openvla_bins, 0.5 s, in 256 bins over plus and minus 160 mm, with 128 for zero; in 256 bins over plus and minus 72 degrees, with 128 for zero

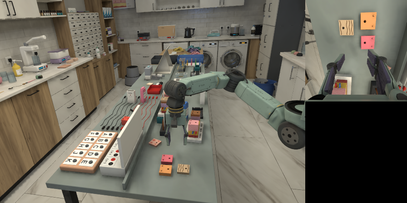R 109 177 933, 7 92 39, -98 -2 22, 61. Base. Camera 631, -6 -92 -39

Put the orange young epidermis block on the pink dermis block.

88 179 80 128 126 127 130 128 128 128
